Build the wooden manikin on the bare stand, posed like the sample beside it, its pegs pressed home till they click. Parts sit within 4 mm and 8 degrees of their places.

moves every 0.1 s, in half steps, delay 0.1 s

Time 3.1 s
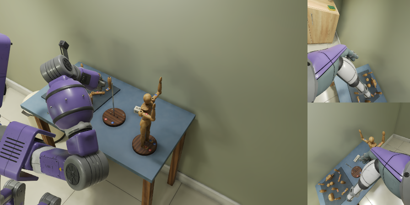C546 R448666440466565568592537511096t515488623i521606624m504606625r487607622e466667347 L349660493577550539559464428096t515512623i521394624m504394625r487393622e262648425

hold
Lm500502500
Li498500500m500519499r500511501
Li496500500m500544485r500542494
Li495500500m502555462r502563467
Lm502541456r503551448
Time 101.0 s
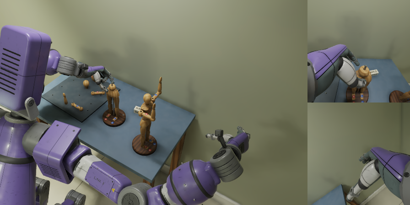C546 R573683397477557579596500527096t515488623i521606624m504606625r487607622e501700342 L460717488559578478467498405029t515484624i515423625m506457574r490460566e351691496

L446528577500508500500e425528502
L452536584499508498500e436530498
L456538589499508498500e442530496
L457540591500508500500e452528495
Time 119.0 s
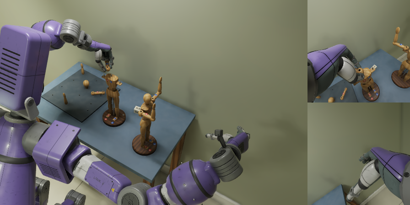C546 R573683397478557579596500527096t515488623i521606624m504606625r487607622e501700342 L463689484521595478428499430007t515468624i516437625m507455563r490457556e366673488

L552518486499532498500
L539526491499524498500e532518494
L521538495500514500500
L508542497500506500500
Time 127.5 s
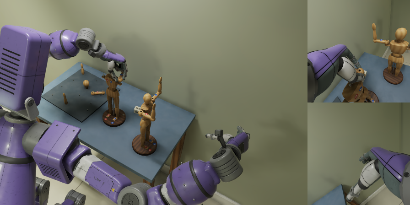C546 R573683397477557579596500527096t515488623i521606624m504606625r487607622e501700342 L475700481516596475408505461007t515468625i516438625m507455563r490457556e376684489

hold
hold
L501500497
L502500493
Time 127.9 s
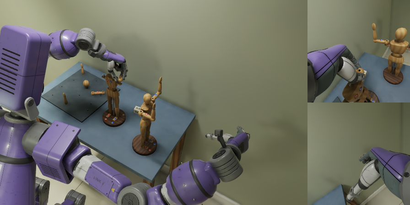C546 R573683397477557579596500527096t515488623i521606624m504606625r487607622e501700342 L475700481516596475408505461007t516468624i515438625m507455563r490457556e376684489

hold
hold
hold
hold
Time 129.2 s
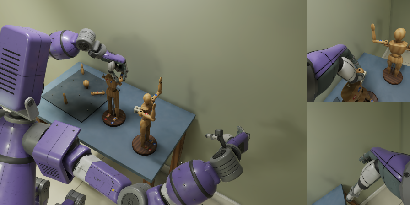C546 R573683397477557579596500527096t515488623i521606624m504606625r487607622e501700342 L476700480516595475408506461007t516468624i515437625m507455563r490457556e376684489

hold
hold
hold
hold
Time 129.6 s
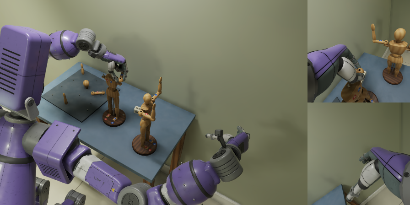C546 R573683397477557579596500527096t515488623i521606624m504606625r487607622e501700342 L476700480516596475408505461007t516467624i515437625m507455563r490457556e376684489

hold
L499500503
L496500506
L494502508
L496502506
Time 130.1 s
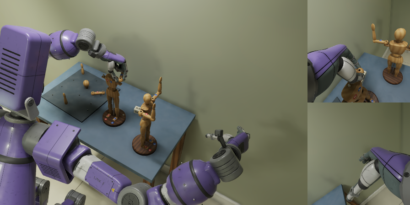C546 R573683397477557579596500527096t515488623i521606624m504606625r487607622e501700342 L475700481516596475408505461007t516467624i515437625m507455563r490457556e375685489

L497500503
Lt499486495
hold
hold
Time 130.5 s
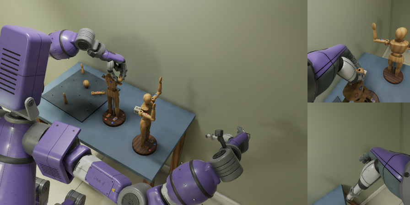C546 R573683397477557579596500527096t515488623i521606624m504606625r487607622e501700342 L475700481516595475408505461006t517467624i515437625m507455563r490457556e375685489

hold
L501502502t498487496i503515495
hold
L498504501
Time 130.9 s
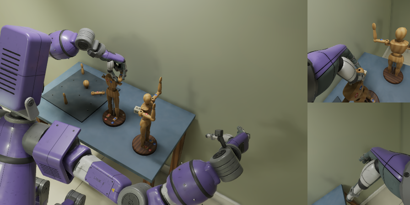C546 R573683397477557579596500527096t515488623i521606624m504606625r487607622e501700342 L475700481516595475408505461006t517467624i515437625m507455563r490457556e375685489

L498506501
L500500500
hold
hold
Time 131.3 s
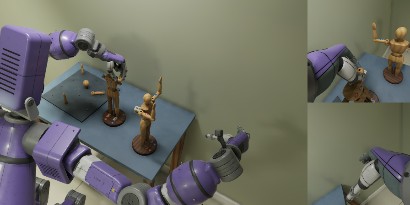C546 R573683397477557579596500527096t515488623i521606624m504606625r487607622e501700342 L475700481516596475408505461007t516467624i516437625m507455563r490457556e375685489

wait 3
L499498503
hold
L499498496501500502500
L497498492
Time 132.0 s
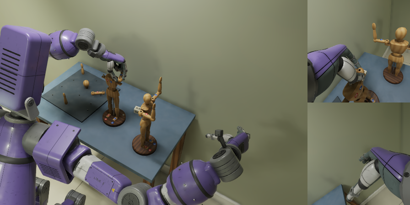C546 R573683397477557579596500527096t515488623i521606624m504606625r487607622e501700342 L475700481516596475408505461006t516467624i516437625m507455563r490457556e375685489

L497498492
hold
hold
hold
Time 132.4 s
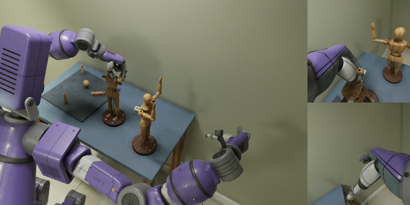C546 R573683397477557579596500527096t515488623i521606624m504606625r487607622e501700342 L474700480515596475408505461006t515467624i516437625m507455563r490457556e375684489

hold
L499502498
L499504498
L498504501
L498506501
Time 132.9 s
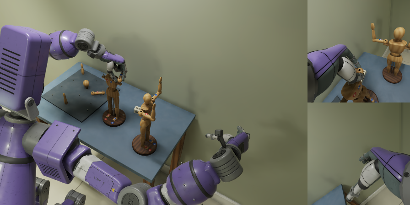C546 R573683397477557579596500527096t515488623i521606624m504606625r487607622e501700342 L474700480516596475408505461006t514467624i516437625m507455563r490457556e375685489

L500500500
hold
hold
hold
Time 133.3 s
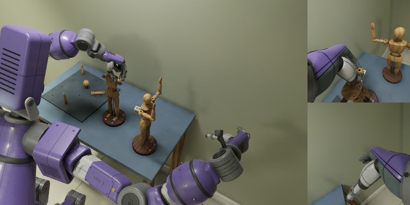C546 R573683397477557579596500527096t515488623i521606624m504606625r487607622e501700342 L474700480515596475408505461007t514467624i516437625m507455563r490457556e375684489

Lt502487496
hold
hold
hold
L501498502
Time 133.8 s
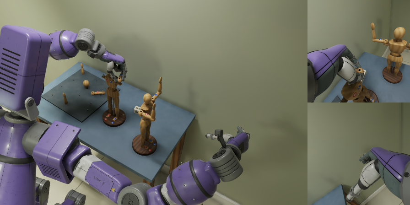C546 R573683397477557579596500527096t515488623i521606624m504606625r487607622e501700342 L474700480515596475408505461007t515467624i516437625m507455563r490457556e375684489

L502498506
L503500508
L503500508
L503500508499500498500
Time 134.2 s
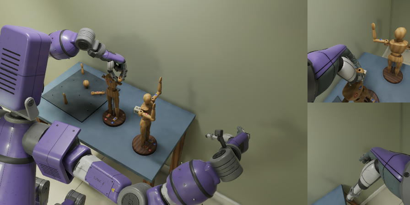C546 R573683397477557579596500527096t515488623i521606624m504606625r487607622e501700342 L475700481515596475408505461007t516467624i516437625m507455563r490457556e376685489

hold
hold
hold
hold
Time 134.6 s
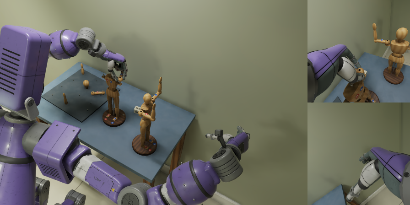C546 R573683397477557579596500527096t515488623i521606624m504606625r487607622e501700342 L475700482516595475408505461007t516468624i516437625m507455563r490457556e376685489

hold
hold
L499500503
hold
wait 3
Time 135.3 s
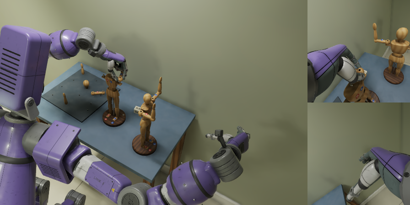C546 R573683397477557579596500527096t515488623i521606624m504606625r487607622e501700342 L475700482516595475408505461007t517468624i516437625m507455563r490457556e376685489

L500502500
L500504500
L500506500
L500500500
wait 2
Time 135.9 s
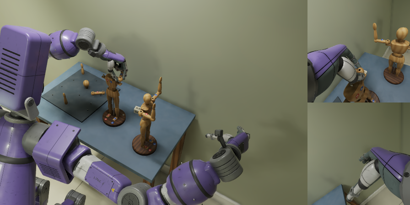C546 R573683397477557579596500527096t515488623i521606624m504606625r487607622e501700342 L475700482516595475408505461007t517468624i516437625m507455563r490457556e376685489

hold
hold
hold
L495500497
L492500494
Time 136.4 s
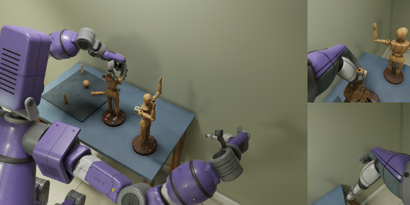C546 R573683397477557579596500527096t515488623i521606624m504606625r487607622e501700342 L475700482516595475408505461007t517467624i516437625m507455563r490457556e376685489

L492500496
Lt498488496
hold
hold
hold
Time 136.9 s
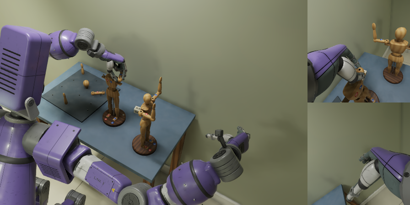C546 R573683397477557579596500527096t515488623i521606624m504606625r487607622e501700342 L474700481516595475408505461006t517466624i516436625m507455563r490457556e375685490

L496502501
L496504501
L498506501
L498506501
L498500501t497490497
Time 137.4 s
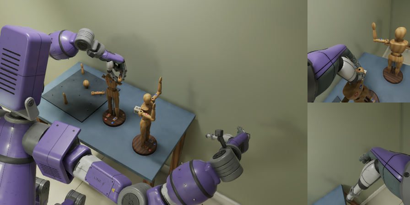C546 R573683397477557579596500527096t515488623i521606624m504606625r487607622e501700342 L474700481516595475408505461006t517466624i516436626m507455563r490457556e375685490

hold
hold
hold
hold
hold
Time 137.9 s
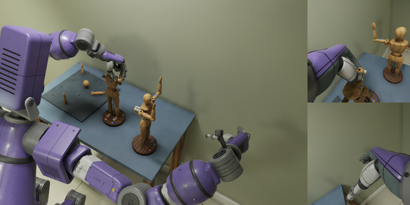C546 R573683397477557579596500527096t515488623i521606624m504606625r487607622e501700342 L474700481516595475408505461006t517466624i516436626m507455563r490457556e375685490

L496498501
L498496501
L500496500501500502500
L504496499
L506498498
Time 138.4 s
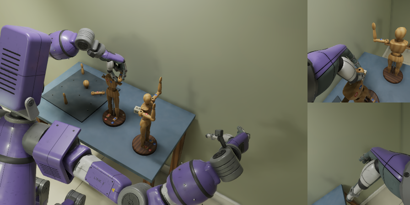C546 R573683397477557579596500527096t515488623i521606624m504606625r487607622e501700342 L474700481516596475408505461006t517467624i516436625m507455563r490457556e375685490

L506498498
Lt499487496
L502500499
L502500499
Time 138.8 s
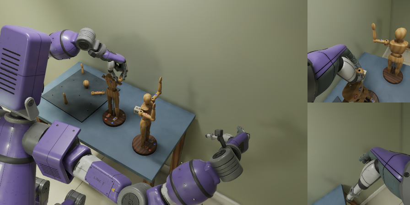C546 R573683397477557579596500527096t515488623i521606624m504606625r487607622e501700342 L475700481515596475408505461007t514468624i516437625m507455563r490457556e376685489

hold
Lt502486496
hold
hold
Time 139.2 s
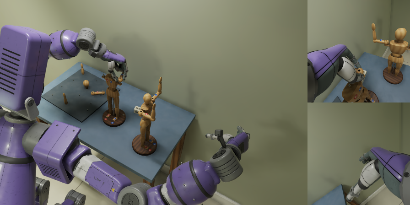C546 R573683397477557579596500527096t515488623i521606624m504606625r487607622e501700342 L475700481515596475408505461007t513468624i516437625m507455563r490457556e376685489

L500502500
L500504500
L500506500
L500500500
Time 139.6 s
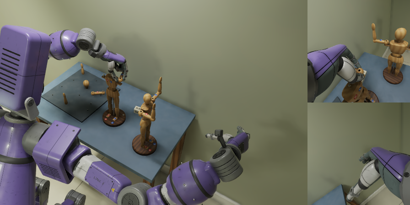C546 R573683397477557579596500527096t515488623i521606624m504606625r487607622e501700342 L475700481516596475408505461007t514468624i516437625m507455563r490457556e376685489

hold
Lt503486496
hold
hold
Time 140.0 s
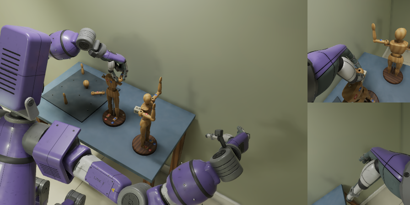C546 R573683397477557579596500527096t515488623i521606624m504606625r487607622e501700342 L475700481515596475408505461007t515468624i516437625m507455563r490457556e377685489

hold
L497500499
L493500498
L490500497
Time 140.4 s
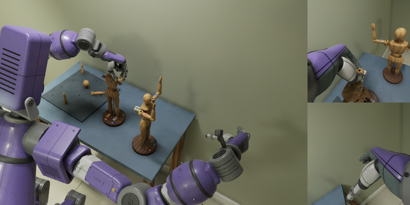C546 R573683397477557579596500527096t515488623i521606624m504606625r487607622e501700342 L475700481515596475408505461007t515468624i516437625m507455563r490457556e376685489

L490500497
hold
hold
L498502501
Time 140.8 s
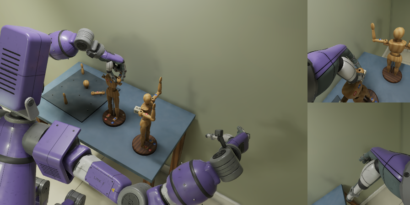C546 R573683397477557579596500527096t515488623i521606624m504606625r487607622e501700342 L474700480516596475408505461007t516468624i516437625m507455563r490457556e375685490

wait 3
L498504501
hold
L498506501
L500500500
L500500500500500500500
